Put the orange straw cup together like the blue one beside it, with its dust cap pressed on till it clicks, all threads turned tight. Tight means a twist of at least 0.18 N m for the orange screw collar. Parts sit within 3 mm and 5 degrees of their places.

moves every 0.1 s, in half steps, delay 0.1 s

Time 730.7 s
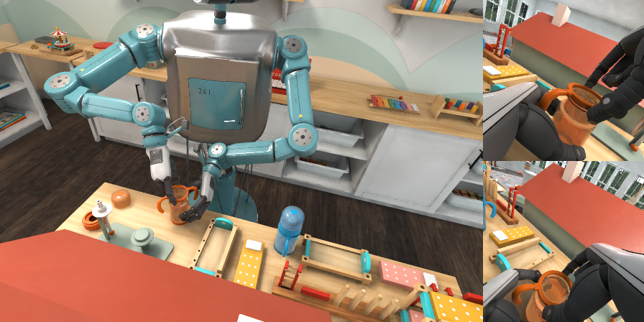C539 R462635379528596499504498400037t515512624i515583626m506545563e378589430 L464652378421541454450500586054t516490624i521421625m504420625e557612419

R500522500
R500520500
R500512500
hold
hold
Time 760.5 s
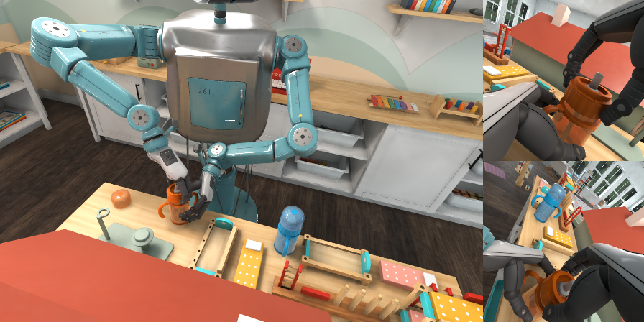C539 R464635379500600500566500424054t515513624i521581625m504582625e388551419 L464652378421541454450500587052t516489624i521422625m504421625e557611419

R501500497500590500500
R501500497500600500500e553526469
R499500498500602500500i499491499m500494499
R499500498500602500500 Lt501469494i500519496
R497500499501602502500
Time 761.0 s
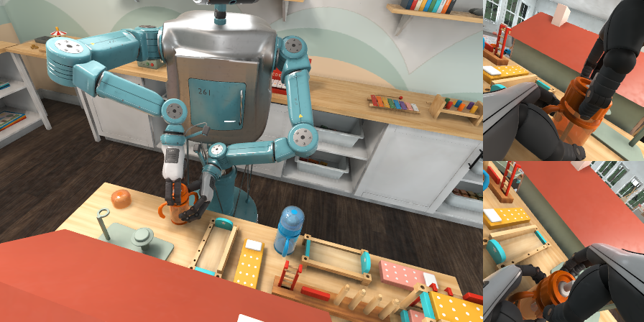C539 R464635379501600500488500401053t515513624i521581625m504582625e397560414 L464652379421541454450500587052t515489624i521422625m504421625e557612419

R497500499501602502500
R497500499501602502500
R498500501501602502500e576514489
R498500501501602502500e577492492
R498500501501602502500e572478496
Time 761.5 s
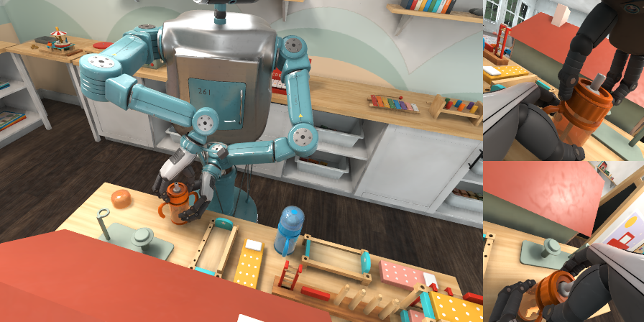C539 R464635379500600500413501450053t516513624i521581625m504582625e417566408 L464651379421541454450500587052t514489624i522423625m504421625e557612419

R496498499500602500500e563484499
R497498499498600501500
R498498501498600501500e530538503
R496500501500600500500 Lt504469494
R496498501500600500500
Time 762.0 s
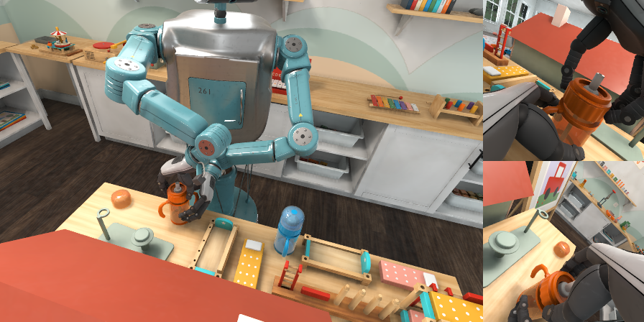C539 R464635379500600500408500540053t516512624i521581625m504581625e431567408 L464651379421541454450501587052t514489624i522423625m505421625e556611419

R496498501500592500500
R498498501500576500500
R498498501500544500500
R498498501500516500500
hold
